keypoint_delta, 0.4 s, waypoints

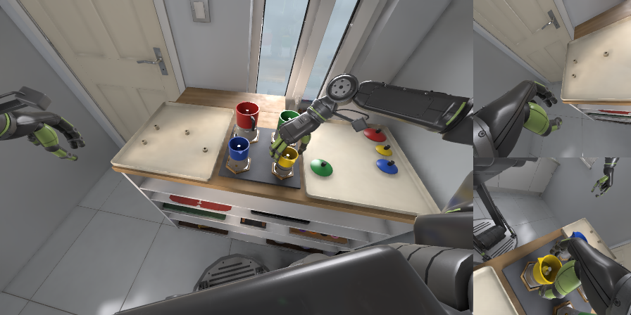R 170 394 339, 0 100 -1, -96 0 -27, 74, tips 15 2 125, 23 91 125, 6 91 125, -10 40 66, -22 39 59. L -413 297 270, 1 100 1, 36 1 -93, 31, tips 16 -24 124, 23 -69 125, 6 -70 125, -10 -40 66, -21 -39 59. Base. Camera 501, 0 77 64, 100 0 0

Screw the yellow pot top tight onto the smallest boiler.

R500506500496501499505501499t500500500m500500500r500500500l500500499 L500500500499500504502500496t500500500i500500500m500500500r500500500l500500500 B500500500
